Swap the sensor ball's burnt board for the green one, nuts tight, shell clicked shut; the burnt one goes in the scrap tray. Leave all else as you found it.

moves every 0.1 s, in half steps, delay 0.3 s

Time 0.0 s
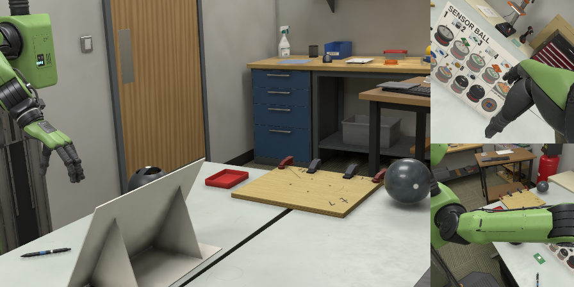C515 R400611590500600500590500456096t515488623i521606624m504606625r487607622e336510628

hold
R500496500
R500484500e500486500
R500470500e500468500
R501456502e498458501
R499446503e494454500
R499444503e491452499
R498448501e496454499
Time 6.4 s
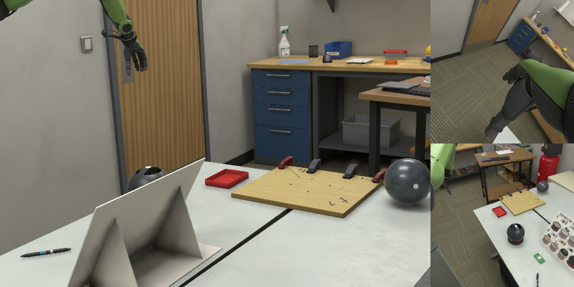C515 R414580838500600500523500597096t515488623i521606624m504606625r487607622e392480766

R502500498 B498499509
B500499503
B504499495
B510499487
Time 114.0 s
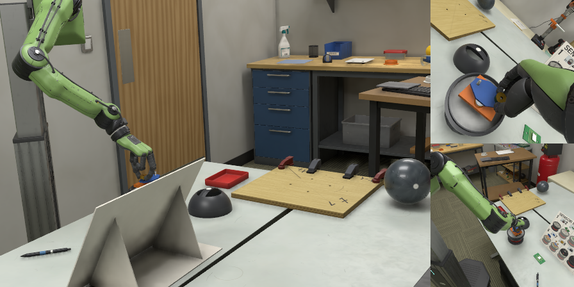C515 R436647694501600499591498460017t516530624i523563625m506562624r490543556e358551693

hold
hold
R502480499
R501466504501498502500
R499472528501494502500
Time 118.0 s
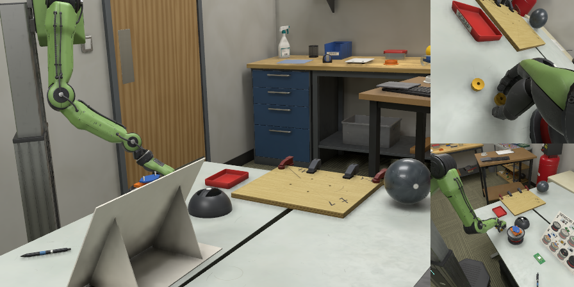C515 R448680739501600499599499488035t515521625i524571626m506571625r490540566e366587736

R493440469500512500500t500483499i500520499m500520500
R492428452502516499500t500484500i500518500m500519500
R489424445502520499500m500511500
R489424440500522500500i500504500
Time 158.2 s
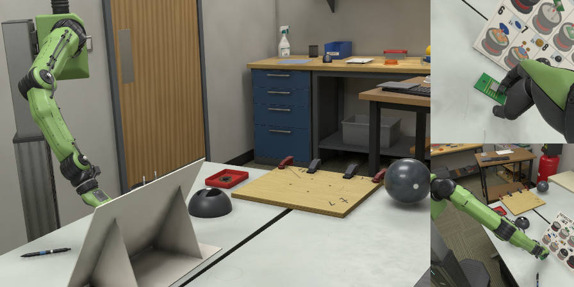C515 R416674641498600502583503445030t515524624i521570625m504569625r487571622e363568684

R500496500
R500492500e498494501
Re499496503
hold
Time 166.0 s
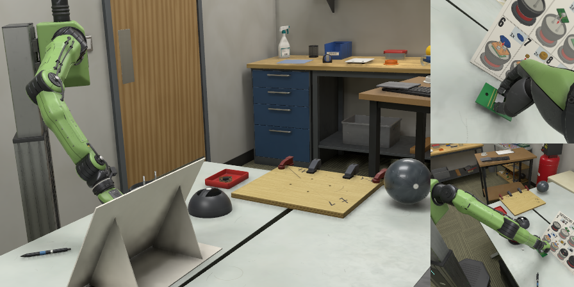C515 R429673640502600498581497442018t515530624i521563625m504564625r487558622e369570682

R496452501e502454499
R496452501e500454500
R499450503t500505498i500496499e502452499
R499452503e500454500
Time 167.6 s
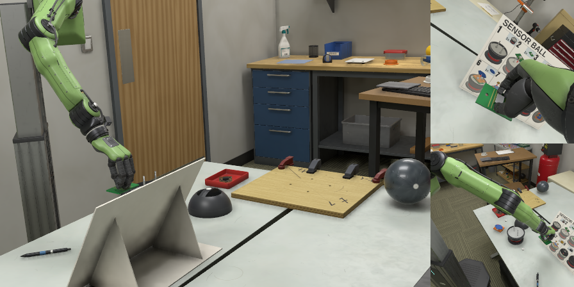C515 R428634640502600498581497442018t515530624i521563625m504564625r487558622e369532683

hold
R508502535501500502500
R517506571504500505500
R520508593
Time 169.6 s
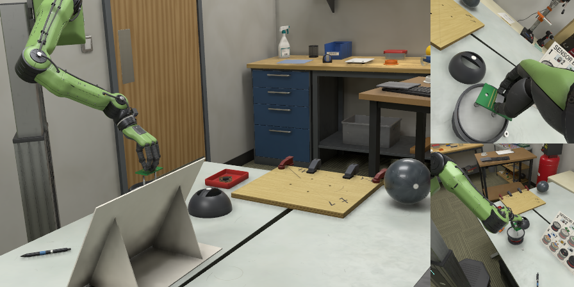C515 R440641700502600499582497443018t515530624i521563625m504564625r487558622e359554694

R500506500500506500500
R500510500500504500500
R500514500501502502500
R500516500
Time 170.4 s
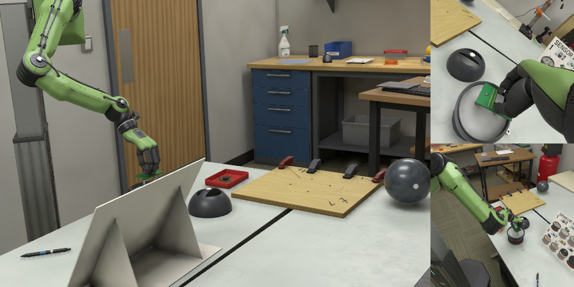C515 R440644699501600499580498440018t515530624i521563625m504564625r487558622e358558697

R500528500501502502500
R500556500503502503500
R501560502503500503500
R502544499t500503500i500497499
R502524499t500501500i500499500m500499500
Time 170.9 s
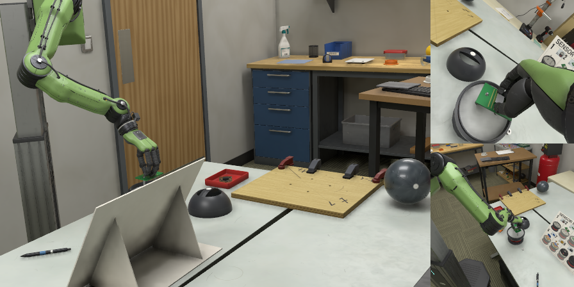C515 R440649699500600500579500439018t515530624i521563625m504564625r487558622e358563702

R499506498500500500500t500499500i500501500m500501500r500501500
Rt500498499i500503500m500503500r500503500
R500500500t500497500i500504500m500504500r500504500
Rt500497500i500504500m500504500r500504500
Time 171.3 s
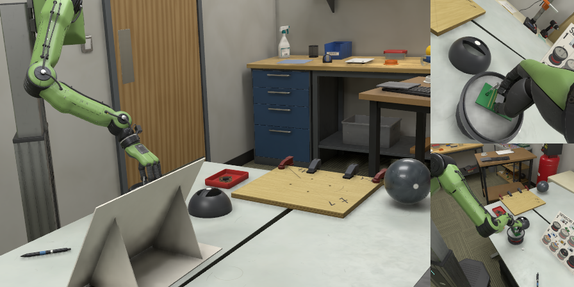C515 R440657699499600501580501440019t515529624i521563625m504563625r487558622e359568706

Ri500503500m500504500r500507500
Ri500502500r500506500
Rm500501500
hold
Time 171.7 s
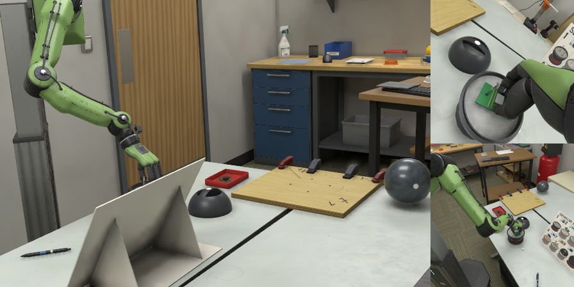C515 R440657699499600501580501440026t514526624i521568625m504568625r487562622e359568706

hold
hold
R500468500499500498500
R500438500497500497500
R498430501497500497500r500503500
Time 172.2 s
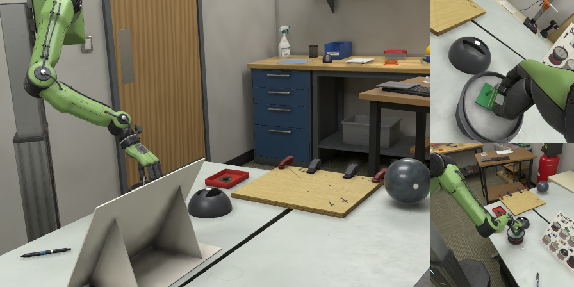C515 R440657699499600501580501440029t514525624i521569625m504570625r487568622e359568706

R497440503497500497500t500499500r500502500
R499464503
hold
hold
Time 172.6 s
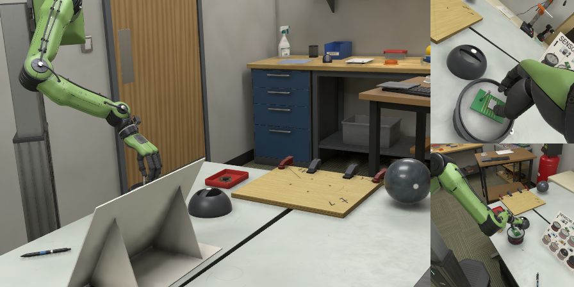C515 R440647699501600499580499440029t514525624i521569625m504570625r487568622e358560699

R498500501
Rt500496501i500506501m501502500r500499499
Rt500485503i501518503m501511502r501488493
Rt500473501i502525501m501524502r502476477
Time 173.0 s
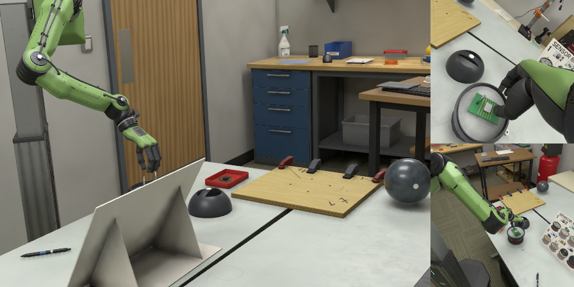C515 R440642699502600498580498440029t514525624i521569625m504570625r487570622e359556695

Rt501470498i502529497m502531500r502473458
Rt501478497m502525498r499484456
Rr501494473
Rr502500490
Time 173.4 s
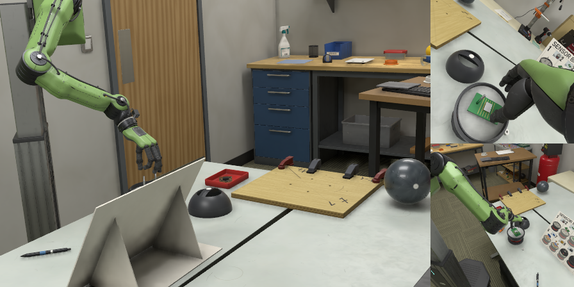C515 R440642699502600498580498440069t514505626i522591628m505587628r490550605e359556695

Rr501501495
Rt500499500
hold
hold
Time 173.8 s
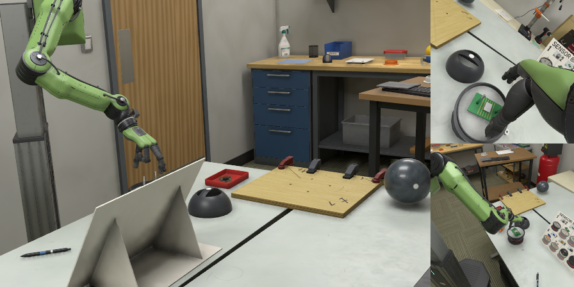C515 R440642699502600498580498440096t515488623i523605624m506606626r490539570e359556695

R481508475503498501500t500504501i500493501m500496500
R458520447503496503500t500513502i500485501m500488500
R446532430504494505500t500514502i500486501
R445540428504494505500t500512501i501489500m500489500
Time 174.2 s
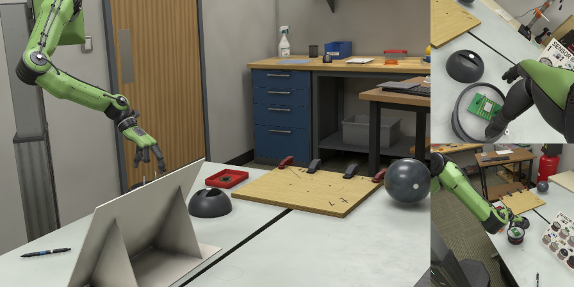C515 R440642699502600499580498440096t515488623i523605624m506606625r490540566e359556695

R449554435503496503500t500506500i500489500m500488500
R457568445501496502500i500489500m500488500
R466582457500496500500t500502498i500489500m500488500
R476588468499498498500t500507499i500488500m500488500
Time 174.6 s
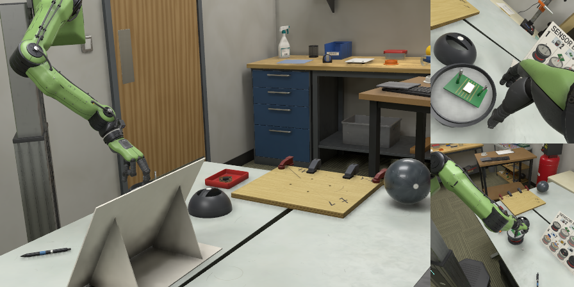C515 R429650684499600501582502443071t515504627i524588626m506592626r490540566e357549691

R487582481497498499500t500510500i500494500m500488500
R494566489497498499500t500511500i500494500m500494500
R498536494t500511500m500495500
R501512497t500511500
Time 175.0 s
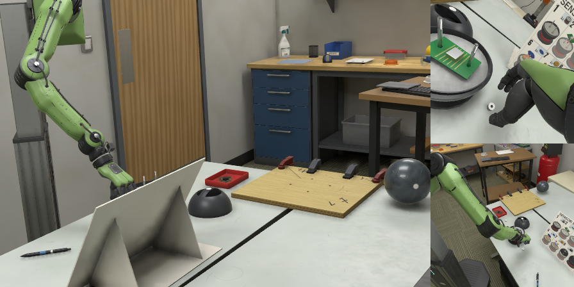C515 R421667676499600502584502445051t515508624i524573626m506576626r490540566e355561700

Rt500502499i500497499m500496499r500500499
Rt500503499i500497499m500496499r500500497
Rt500501500i500499500m500499500r500499500
Rt500506500i500499500m500499500r500500499
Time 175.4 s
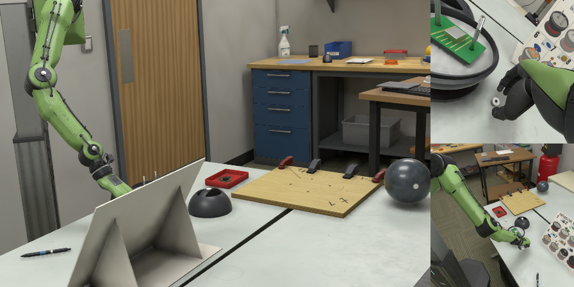C515 R421674675500600501584501446032t515522625i524569626m506569626r490540566e359569707

Ri500499500r500501498
Rt500501500i500502500m500502500r500500501
R500498500
hold
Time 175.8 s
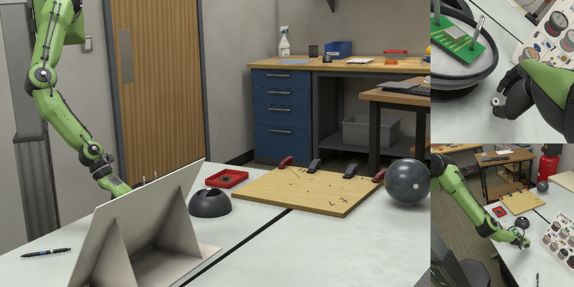C515 R421674675499600501584501446027t515525624i524567625m506567625r490540565e359569707

hold
hold
R500514500
R502526499
R503528501500500500500
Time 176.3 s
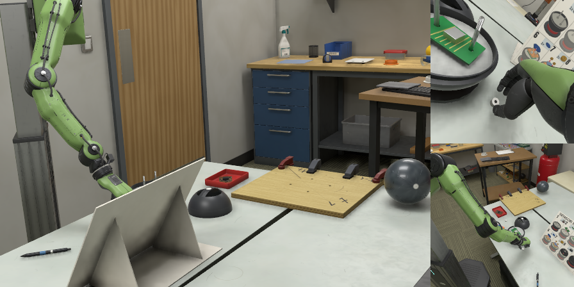C515 R421674675499600501584501446029t515525624i524569625m506569625r490540566e359569707

R503522501500500500500
R500512500
hold
R500500500500500500500
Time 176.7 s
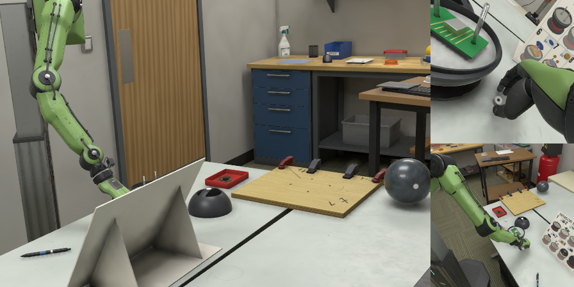C515 R421679675500600500584500446029t515525624i524569625m506569625r490540566e363573711

Rt500503500i500496500m500496500
Rt500511500i500489500m500488500
Rt500509500i500491500m500492500
Rt500504499i500498499m500498499r500500499
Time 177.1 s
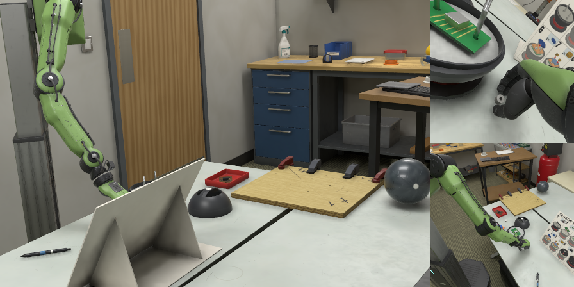C515 R421680675500600500584500446029t515525624i524569625m506569625r490540566e364573711

Rt501508498i499497499m500497499r500500497
Rm500497499
Rr500500497
Ri500495499m500497499r500500497
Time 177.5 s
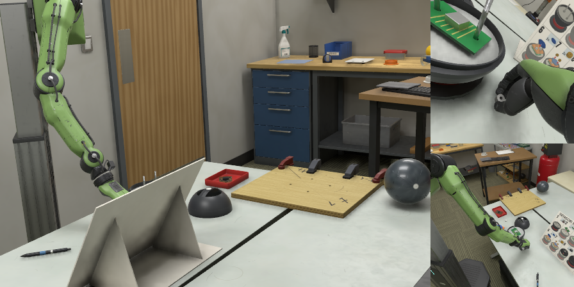C515 R421680675500600500584500445013t515532624i524561625m506561625r490540566e364573711

hold
Rt500506498r500500497
Rt500507498m500496499r500501497
R500498500
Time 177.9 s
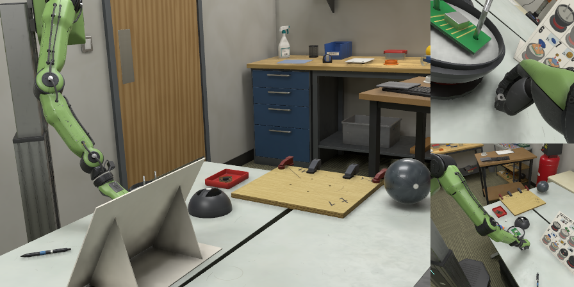C515 R421680675500600500584500445011t516535624i524561625m506560625r490540562e364573711

R500494500
R500484500r500501498
R503458503501500502500
R506430506
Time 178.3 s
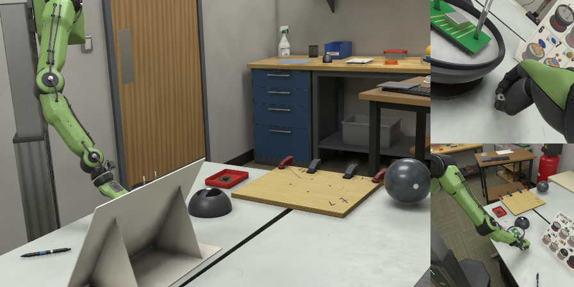C515 R421679675500600500584500445010t516535624i524560625m507560625r490541558e363573711

R508410512503500501500t499506498r500501499
R512404517503502501500
R519404525501502502500
R525408534501502502500
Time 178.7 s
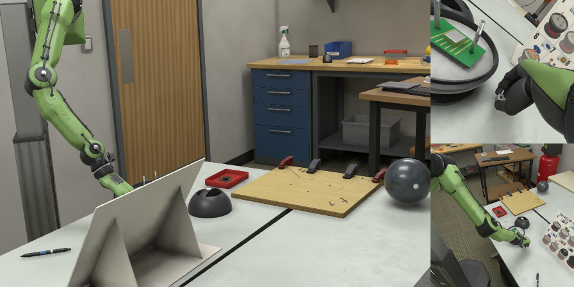C515 R422671676499600500584501445010t516535624i524560625m507559625r490542557e358567705

R535422551500502500500
R543440561499502496500
R545464561498502494500
R539482550498502494500
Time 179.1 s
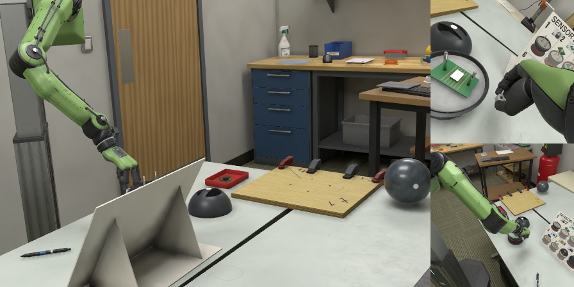C515 R426651680498600501583502444010t515535624i524559625m507559625r490543556e357548691

R521494531
hold
hold
hold
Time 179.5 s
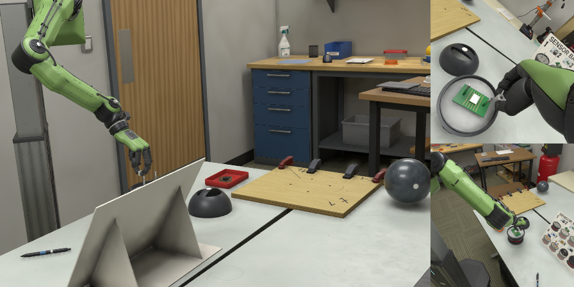C515 R435642692501600500582499443010t515535624i524559625m507559625r490543556e359547690

hold
R499508503
R497514503
R497518503
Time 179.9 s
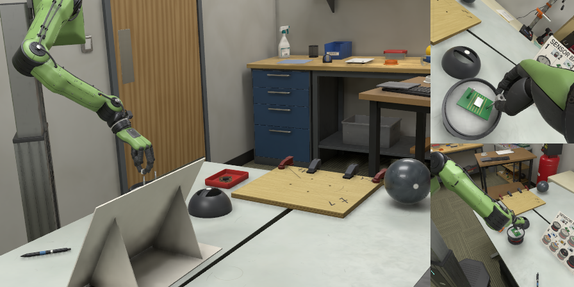C515 R436642693501600500582499443010t515535624i524559625m507559625r490543556e359548690

R498516501500500500500
R500510500
hold
hold
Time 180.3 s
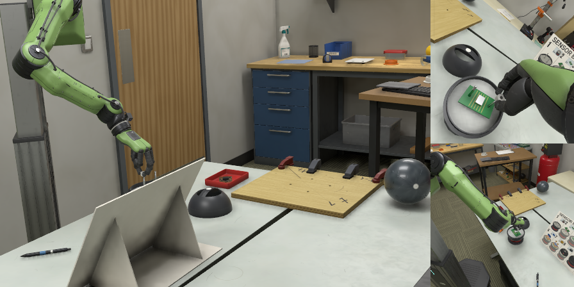C515 R436644694501600500582499443010t515535624i524559625m507559625r490543556e358551692

Rt501506499m499496498r500501500
R500504500
R500526500501500502500
R500550500
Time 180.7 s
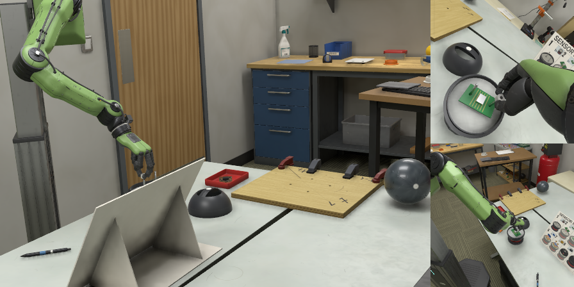C515 R436646694501600500582499443010t515535624i524559625m507559625r490543556e358553693

R501554502t500508498i499496499
R501540502501500502500t500506498i499497499
R502520499t500502500i500499500m500499500
Rt500499500i500501500m500501500
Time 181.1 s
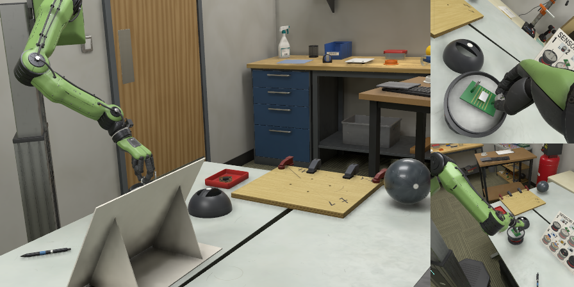C515 R436651694500600500582500443009t516534624i524559625m506559625r490543556e357558698

R500500500t500498500i500502500m500502500
Rt500497500i500504500m500504500
Rt500496500i500505500m500504500
Rt500494500i500506500m500506500r500498504
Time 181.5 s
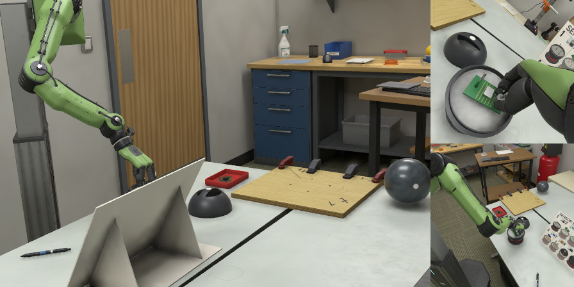C515 R436657694499600500582501443011t516534625i524560625m506559625r490543556e357563702

Rt499495500r500497506
Rm501503500r500497507
Rr500499505
Rr500500504
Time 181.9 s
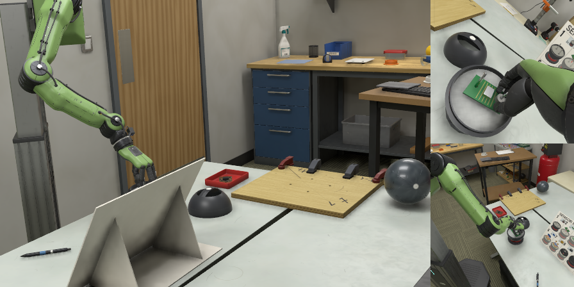C515 R436657694499600500582501443023t516528624i524566625m506565625r490542558e357563702

Rm500501500
hold
Rr500500501
hold
